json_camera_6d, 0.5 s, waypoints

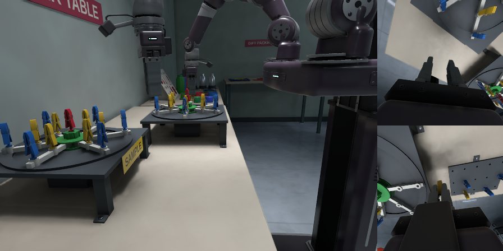R 20 -165 1117, 3 96 27, 9 -28 96, 11. L -82 -83 523, 4 96 27, -29 -24 92, 36. Base. Camera 291, -3 -96 -27
{"right": {"position": [0.020, -0.165, 1.117], "rotation": [-0.996, 0.004, 0.091, 0.086, -0.275, 0.957], "gripper": 0.011}, "left": {"position": [-0.082, -0.083, 0.523], "rotation": [-0.955, 0.116, -0.274, -0.295, -0.244, 0.924], "gripper": 0.036}, "base": [0.000, 0.000, 0.000]}

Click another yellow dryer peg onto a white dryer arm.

{"right": {"position": [0.002, -0.170, 1.004], "rotation": [-0.996, 0.004, 0.092, 0.087, -0.266, 0.960], "gripper": 0.000}, "left": {"position": [-0.082, -0.083, 0.523], "rotation": [-0.955, 0.116, -0.274, -0.295, -0.246, 0.923], "gripper": 0.036}, "base": [0.000, 0.000, 0.000]}
